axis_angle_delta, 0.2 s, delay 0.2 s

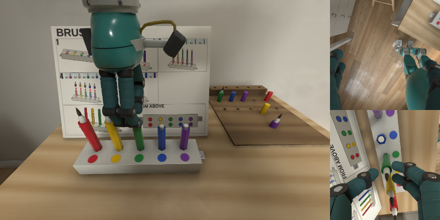R 373 -56 138, 0 -1 -100, -86 50 0, 21, tips 0 -19 146, 12 18 146, -12 19 146. L 313 358 418, 0 -1 -100, 1 -100 1, 126, tips 0 75 145, 12 -74 147, -12 -74 147. Base. Head -24 37. Camera 188 -35 277, 73 -33 -60, -41 -91 0

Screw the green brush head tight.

right position: 0.0 0.3 -0.1; rotation: 0.01 0.01 1.00 50.1; gripper: 2.1; thumb: 0.0 0.0 0.0; index: 0.0 0.0 0.0; middle: 0.0 0.0 0.0
left position: 0.0 0.0 0.0
base: 0.0 0.0 0.0
